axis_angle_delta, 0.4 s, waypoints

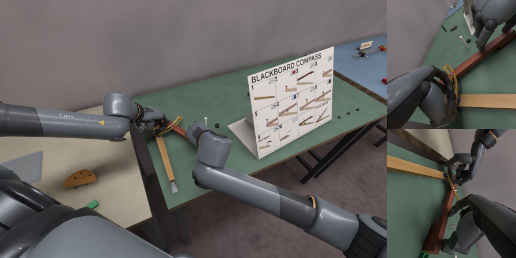R 496 170 49, 53 -13 -84, 36 93 8, 35, tips 17 11 123, 27 82 125, 6 44 75, -13 40 67. L 476 351 33, 0 1 -100, -97 23 0, 5, tips 17 -29 107, 25 -58 109, 6 -44 64, -13 -41 58. Base. Head 25 49. Camera 118 32 569, 60 28 -75, 42 -91 0

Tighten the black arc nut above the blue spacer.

right position: 0.2 -0.2 -1.2; rotation: -0.10 0.81 -0.58 0.8; gripper: 3.6; thumb: 0.7 0.0 0.0; index: 0.0 0.1 0.0; middle: 0.0 0.0 0.0; ring: 0.0 0.0 0.0
left position: 0.3 0.0 -0.2; rotation: -0.01 0.01 -1.00 24.3; gripper: 0.0; thumb: 0.1 -0.9 -0.3; index: -0.1 1.0 -0.4; middle: 0.0 -0.1 0.0; ring: 0.0 -0.1 -0.1
